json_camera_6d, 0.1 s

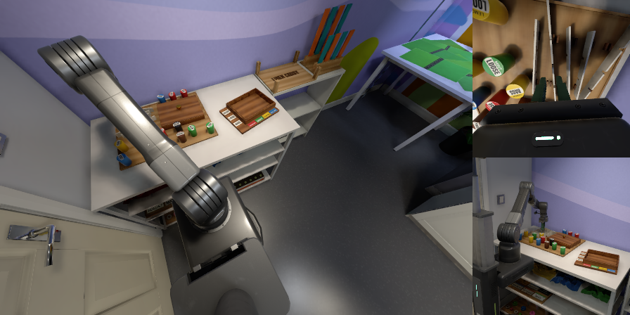R -558 -220 870, 0 51 86, -62 -67 40, 20. Base. Camera 720, 0 -51 -86
{"arm": {"position": [-0.558, -0.220, 0.870], "rotation": [-0.781, 0.535, -0.321, -0.624, -0.670, 0.402], "gripper": 0.020}, "base": [0.000, 0.000, 0.000]}

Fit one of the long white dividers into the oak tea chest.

{"arm": {"position": [-0.559, -0.218, 0.873], "rotation": [-0.781, 0.535, -0.321, -0.624, -0.670, 0.402], "gripper": 0.020}, "base": [0.000, 0.000, 0.000]}
